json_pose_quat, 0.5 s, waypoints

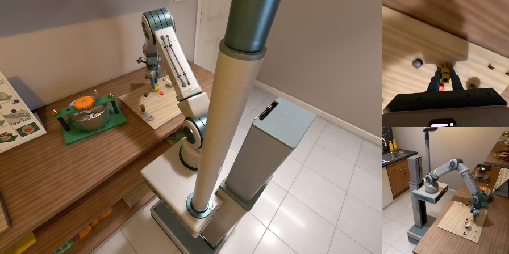R 610 -201 46, 0 0 -100, 42 -91 0, 25. Base. Camera -166 336 678, 43 -52 -74, -72 -69 6
{"arm": {"position": [0.610, -0.201, 0.046], "rotation": [0.001, -0.976, -0.217, 0.000], "gripper": 0.025}, "base": [0.000, 0.000, 0.000]}

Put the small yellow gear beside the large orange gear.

{"arm": {"position": [0.610, -0.194, 0.064], "rotation": [-0.001, -0.978, -0.210, 0.001], "gripper": 0.000}}
